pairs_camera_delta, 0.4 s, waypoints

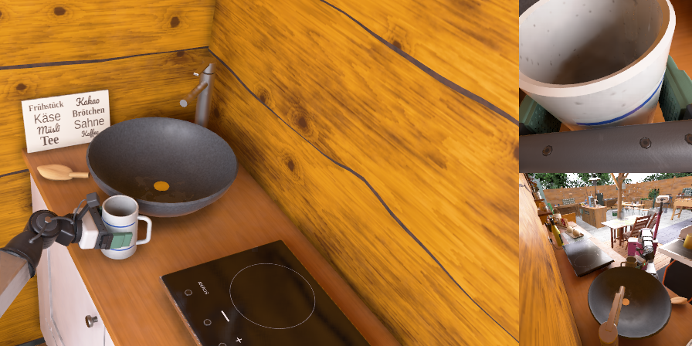R -340 129 1477, 80 1 59, 48 58 -66, 86. Camera 1089, 17 -80 -58

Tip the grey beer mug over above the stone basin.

position x=+0 y=+0 z=+0 rotation rx=+0.1 ry=+0.0 rz=+0.0 grip=+8
